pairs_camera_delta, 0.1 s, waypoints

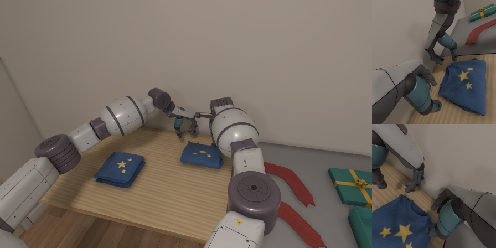R 144 69 1083, 3 87 49, 11 -49 86, 43, tips 21 26 153, 30 90 155, 6 90 155. L -1 47 1106, 4 84 55, -87 30 -40, 45, tips 21 -26 153, 30 -91 155, 6 -91 155. Camera 752, -4 -83 -56

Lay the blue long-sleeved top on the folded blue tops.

R: position x=-2 y=+1 z=-2 rotation rx=+0.4 ry=-1.9 rz=-1.7 grip=+5 thumb thumb_x=+0 thumb_y=-2 thumb_z=+0 index index_x=+0 index_y=+2 index_z=+0 middle middle_x=+0 middle_y=+2 middle_z=+0 | L: position x=-2 y=-3 z=+1 rotation rx=-0.9 ry=-6.8 rz=-3.3 grip=+5 thumb thumb_x=+0 thumb_y=+2 thumb_z=+0 index index_x=+0 index_y=-2 index_z=+0 middle middle_x=+0 middle_y=-2 middle_z=+0
